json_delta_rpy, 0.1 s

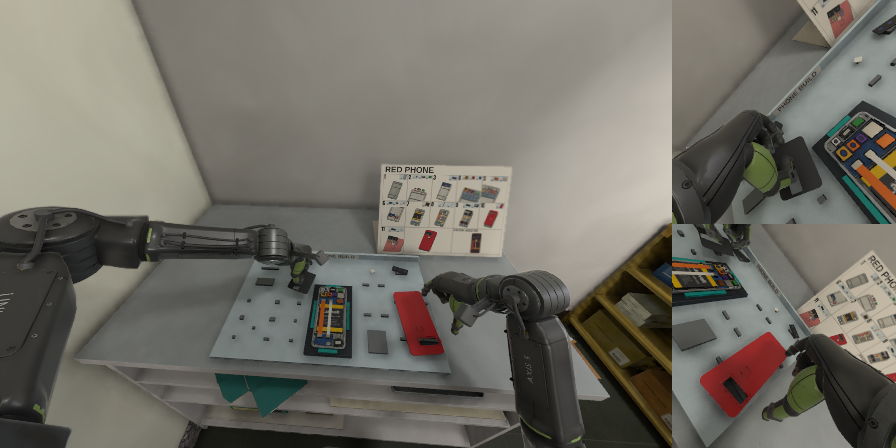R 425 -218 72, 1 1 -100, 90 43 1, 61, tips 15 -5 124, 15 98 125, 6 44 74, -10 40 66, -22 39 59. L 527 131 45, -4 1 -100, -98 18 4, 9, tips 17 -30 106, 18 -63 108, 7 -43 68, -10 -41 60, -21 -40 55. Base. Camera 109 6 559, 79 6 -61, 7 -100 0

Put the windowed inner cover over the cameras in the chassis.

{"left": {"position": {"x": -3.4, "y": -6.6, "z": -0.1}, "rotation": {"roll": 0.0, "pitch": -0.1, "yaw": -4.0}, "grip": 0.05}}
